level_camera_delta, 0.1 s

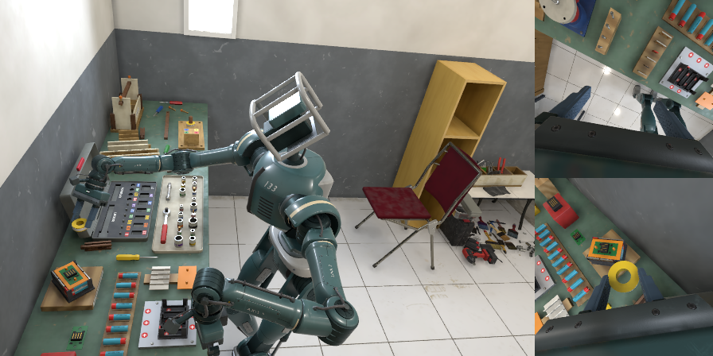R -532 953 1046, -24 79 -56, -92 -1 39, 47. L -49 870 562, 0 100 0, -38 -1 93, 110. Base. Camera 1143, 6 56 83, 99 -11 0

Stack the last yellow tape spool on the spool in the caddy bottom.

R500452500500500500495 L500500500 B500500500
